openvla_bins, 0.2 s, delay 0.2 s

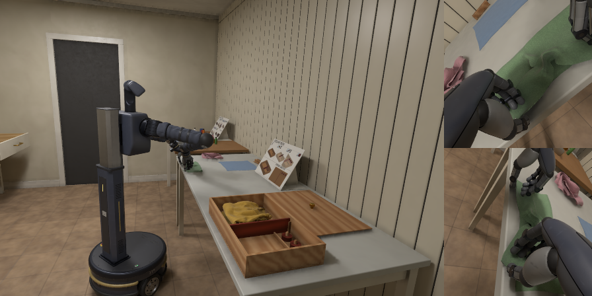R -281 162 2027, -3 97 22, 7 -22 97, 15, tips 15 31 124, 21 60 126, 4 62 125, -12 62 121, -28 63 109. L -324 124 2199, -3 98 21, -99 0 -14, 18, tips 15 -30 124, 21 -63 125, 4 -63 125, -13 -63 122, -27 -65 110. Base. Camera 605, 4 -98 -21

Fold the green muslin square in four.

128 127 131 129 128 128 5 128 130 128 128 125 127 128 127 128 128 126 128 127 127 128 130 129 129 128 128 128 20 128 126 128 128 130 128 128 130 128 129 131 128 128 131 128 128 128 128
